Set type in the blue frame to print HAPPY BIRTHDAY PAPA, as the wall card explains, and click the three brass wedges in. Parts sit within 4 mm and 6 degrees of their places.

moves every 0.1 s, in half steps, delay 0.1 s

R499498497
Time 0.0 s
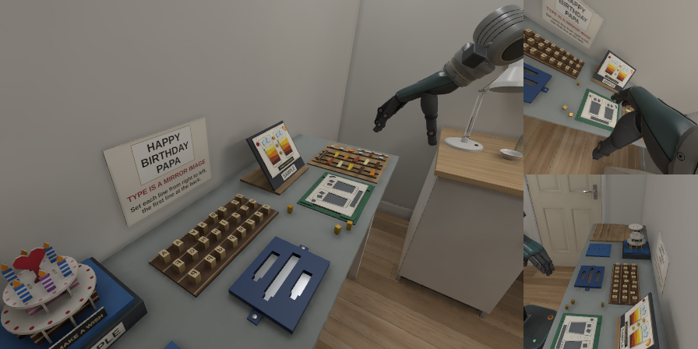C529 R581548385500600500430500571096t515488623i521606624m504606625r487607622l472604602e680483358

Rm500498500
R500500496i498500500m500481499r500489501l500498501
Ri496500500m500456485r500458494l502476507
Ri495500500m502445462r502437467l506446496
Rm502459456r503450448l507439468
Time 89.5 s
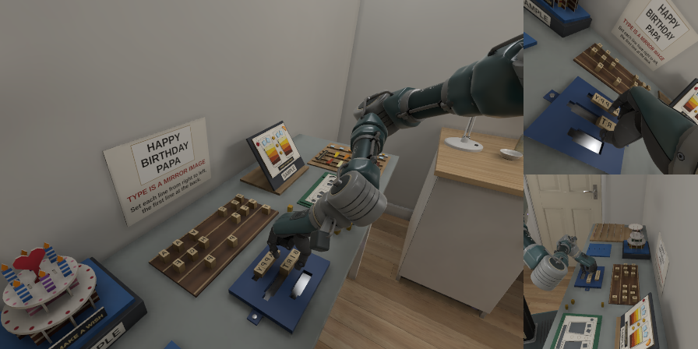C529 R514605349498600500418498557022t515521624i515572625m506543573r490542563l478540556e575543406

R436480524m500500501e478476504
R419484531500498500500r500499501l500500502e472476502
R408488536501498498500e470480498
R402492538r500499501e466486492
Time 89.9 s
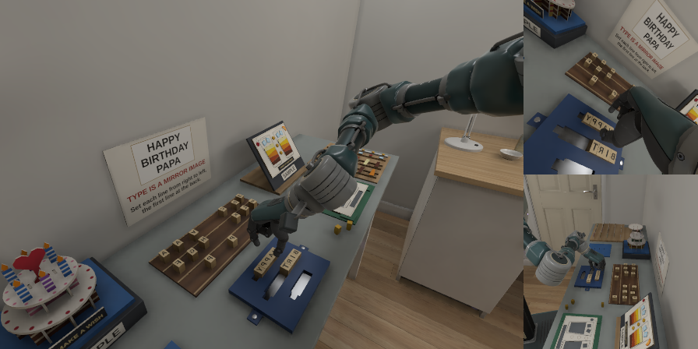C529 R499601355498600500417499556021t515522624i515572625m506543574r490541565l478540559e569539406

R402496538r500500501l501499501e465488489
R408500536500498500500r500500501e464492486
R413502534e465496485
R425506529e468498484
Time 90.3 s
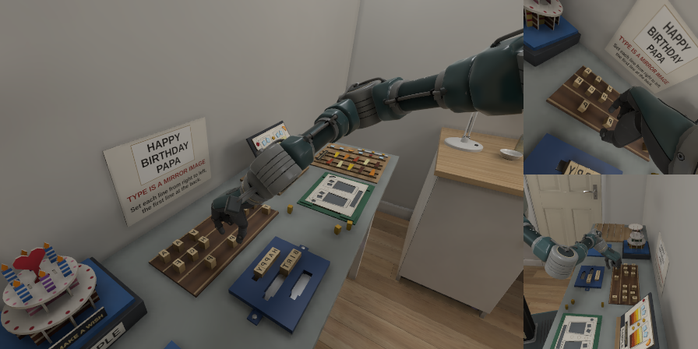C529 R479601363500600499417500556021t515522624i515572625m506543574r490540566l479539560e561537403

R441512524
R461518516
R476522508
R490516502
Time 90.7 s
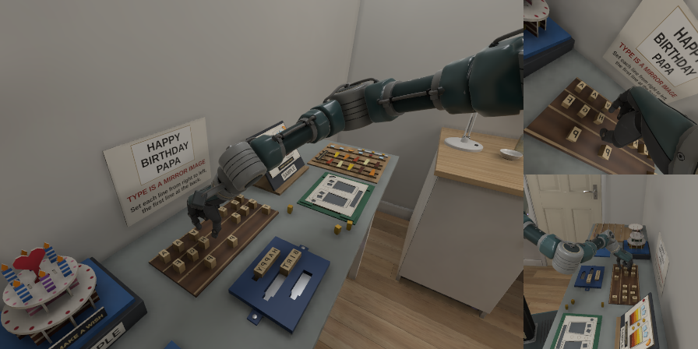C529 R467604368500600499417500556021t515522624i515572625m506543574r490540566l479539560e556539400

R498506499
hold
hold
R501498498500498500500
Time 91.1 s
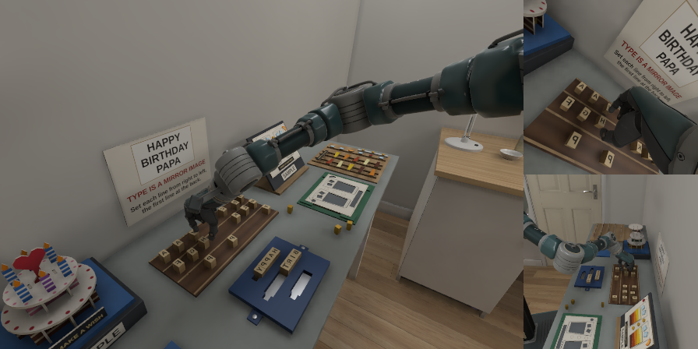C529 R466606369499600499417500556021t515522624i515572625m506543574r490540566l479539560e556539399

hold
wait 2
Rt500505500i500495500
hold
Rt500501500i500499500
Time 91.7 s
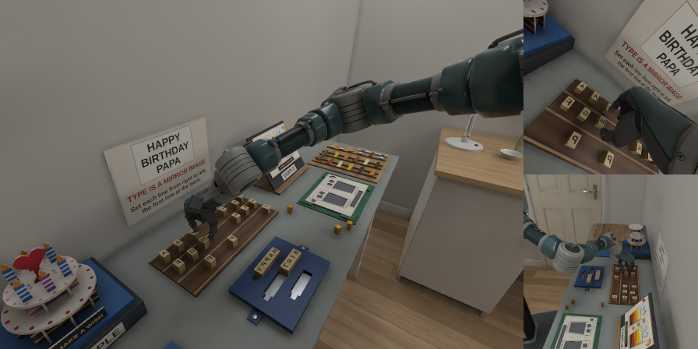C529 R466606369499600499416500555018t515524624i515570625m506543574r490540566l479539560e556539399

Rt500505499i500495499r500500499l500501499
R501506498t500501500i500499500r499500500
R497516496500498500500t500504499i500496499r500500499
R496522494500496500500t501507499i501493499m500500498r500500498l500500498
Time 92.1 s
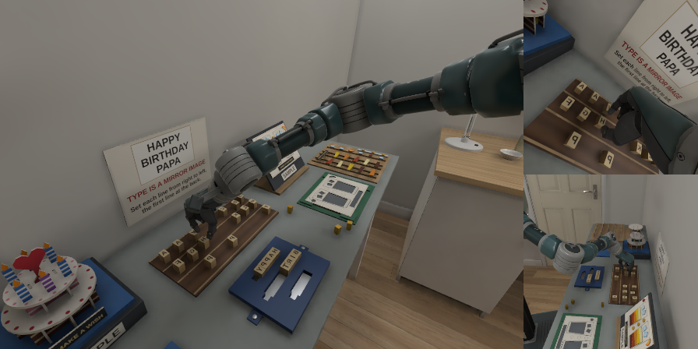C529 R466607369499600499416500555013t515527624i515567625m506543574r490540566l479540559e556540399

R498524495t500499500i499500500m500500501r500500501l500499501
R501520498i499503501r500500501
R501514498t499495501
R501506498
